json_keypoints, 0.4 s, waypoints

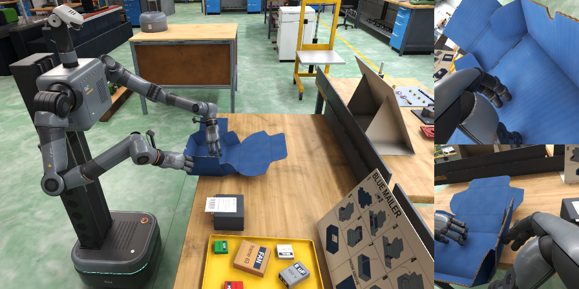R 507 -168 132, 1 71 -70, 99 -10 -9, 62, tips 16 7 124, 27 86 125, 6 86 125, -16 86 121. L 625 72 20, 19 -2 -98, -9 100 -3, 50, tips 15 -16 123, 27 -83 125, 6 -82 124, -16 -84 121. Base. Camera 764 -1158 843, -8 84 -53, 100 8 -4
{"right": {"points": [505.4, -253.7, 215.8, 466.4, -163.9, 135.3, 547.4, -172.4, 128.0], "thumb": [16.5, 7.5, 123.8], "index": [27.1, 85.6, 124.8], "middle": [5.6, 85.8, 124.5], "ring": [-16.1, 85.9, 120.9]}, "left": {"points": [602.1, 74.5, 137.7, 622.1, 107.3, 18.8, 628.5, 37.6, 21.2], "thumb": [15.2, -15.8, 123.2], "index": [26.8, -82.7, 124.8], "middle": [5.6, -82.1, 124.4], "ring": [-15.9, -83.6, 121.1]}, "base": [0.0, 0.0, 0.000]}

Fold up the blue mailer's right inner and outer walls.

{"right": {"points": [513.0, -151.4, 232.2, 474.0, -77.5, 136.9, 555.6, -80.8, 135.9], "thumb": [17.1, 7.5, 124.0], "index": [27.0, 86.4, 125.5], "middle": [5.6, 85.6, 125.2], "ring": [-15.9, 85.7, 120.9]}, "left": {"points": [603.3, 78.1, 121.1, 621.5, 113.5, 2.0, 628.4, 40.0, 4.1], "thumb": [17.1, -12.5, 123.6], "index": [26.9, -82.1, 125.1], "ring": [-16.1, -83.4, 121.1]}}
